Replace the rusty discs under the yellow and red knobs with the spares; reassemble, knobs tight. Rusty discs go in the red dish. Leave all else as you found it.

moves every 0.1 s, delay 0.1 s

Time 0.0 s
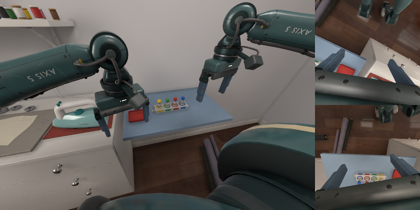C537 R548553332501600500413500451110e611512292 L475564305501600500413501451110e411526271

hold
L496500498e496496497
L490500495e490490492
L480500489e479490485
L471500483
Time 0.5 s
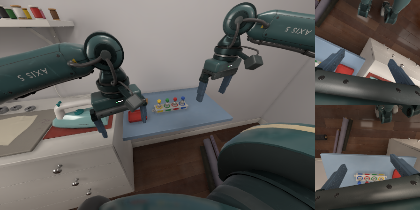C538 R548553332501600500413500451110e611512292 L473564304501600500413501451110e409524270

L463500479
L459500476e463498469
L459500476e465491464
L461499478
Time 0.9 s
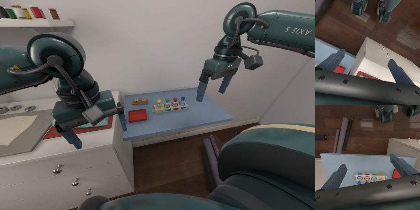C538 R548553332501600499413500451110e611512292 L457564294501600501413501451110e395524260

L468500482
L478500488
L488500493
L495500497
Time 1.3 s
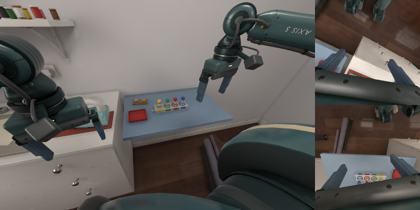C537 R548553332501600500413500451110e611512293 L446564288501600500413501451110e385523247

hold
hold
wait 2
R501501501500503501500
R502503502500507501500
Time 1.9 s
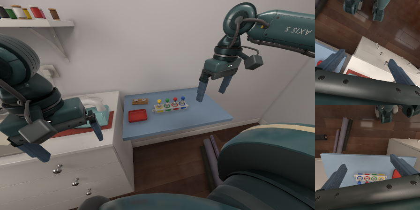C537 R548553332501600500413500451110e611512292 L445564287501600500413501451110e384524246

R503505503499510502500
R504507504499514503500
R505509505498519504500
R504512506497522505500
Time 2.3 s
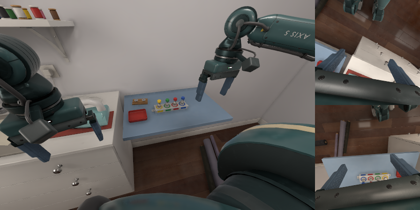C537 R550555333498600499407497464110e612515292 L445564287501600500413501451110e384524246

R503514507496525505500e506524504
R501516507495527505500e506528505
R498519507494529505500e503528507
R494520508493531505500e501529509
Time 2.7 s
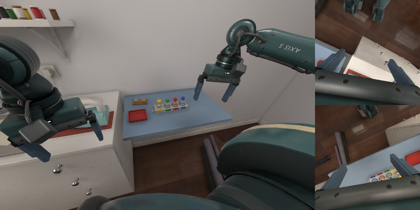C537 R551561335489599495401489499110e615524294 L445564287501600500413501451110e384524246

R490521508492531504500e499530512
R485522508491531503500e495528515
R481523507490531501500e491528518
R477522507490531500500e488525520 Le500499499
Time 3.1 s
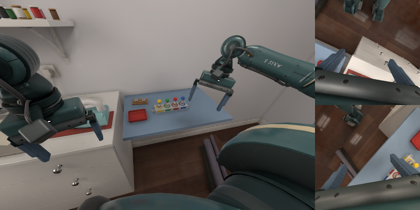C537 R547569339481598491411486544110e614536298 L445564287501600500413501451110e384524246

R473520507491530499500e486521522
R469517506492529497500e481518525
R468516505492528495500e477513527
R468513505493526494500e478506525
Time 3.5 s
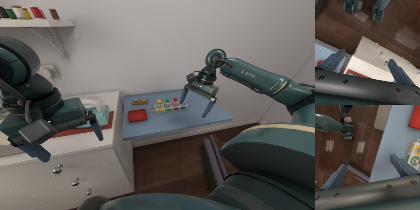C537 R536578341478597487438496578110e607546308 L445564287501600500413501451110e384523246

R469510504495525493500e475503525
R470508503497524492500e474500524
R472506503499523492500e476496521
R475505504500521492500e476494519
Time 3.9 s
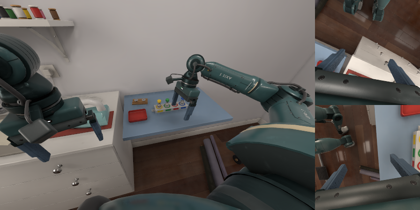C537 R523582343483598487470508595110e597547318 L445564287501600500413501451110e384523246

R479503504502519492500e477490517
R482502504503518492500e481488514
R485500503504516493500e482488512
R487499503504514495500e483490510
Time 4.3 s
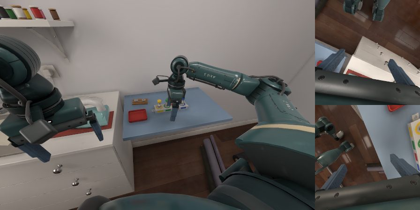C537 R514584345492599492500508600110e588544325 L445564287501600500413501451110e384524246

R490499503504511496500e487492508
R493500503503509497500e490492505 Le500499500
R496500502502506497500e494492503
R497499501501503498500e497497502
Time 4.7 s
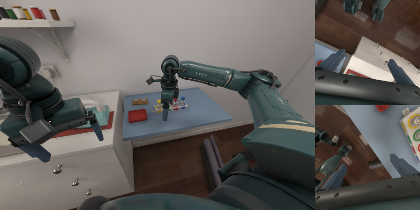C537 R510584346499600499518502598110e582540328 L445564289501600500412501453110e383523248

R499499501
hold
hold
hold
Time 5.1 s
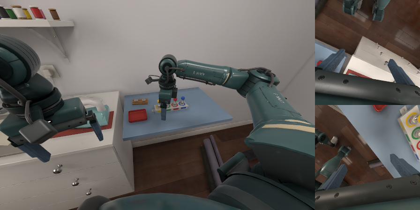C537 R509584346500600500520500598110e581539329 L445564287501600500413501451110e384523246

B501499501
B505494504
B510488508
B515481512
B520475515
